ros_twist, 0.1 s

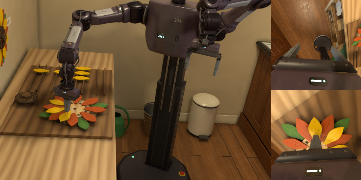R 545 -356 84, 0 0 -100, 6 -100 0, 0. L 453 235 422, 0 0 -100, 0 -100 0, 110. Base. Camera 1788 412 980, -84 -29 -46, -37 92 10

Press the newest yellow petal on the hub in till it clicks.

right_twist: {linear: {x: -0.050, y: -0.001, z: -0.017}, angular: {x: 0.00, y: 0.00, z: 0.00}}
right_gripper: {position: 0.000}
left_twist: {linear: {x: 0.000, y: -0.003, z: 0.000}, angular: {x: 0.00, y: 0.00, z: 0.00}}
left_gripper: {position: 0.110}
cmd_vel: {linear: {x: 0.000, y: 0.000}, angular: {z: 0.00}}
